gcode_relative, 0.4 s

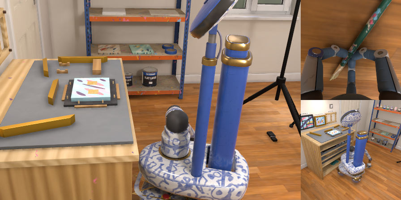R 3 -494 -2, 0 0 -100, -100 5 0, 6, tips 0 -16 131, 6 6 129, -7 6 129. Base. Camera -79 1377 1391, 17 -88 -43, -98 -21 3

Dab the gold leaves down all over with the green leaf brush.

G91 G1 X-1.1 Y0.0 Z38.1 A0.0 B0.0 C0.0 S0.0
M100 (thumb) 0.0 1.3 -0.7
M100 (index) 0.5 -1.2 0.4
M100 (middle) -0.6 -1.4 1.0
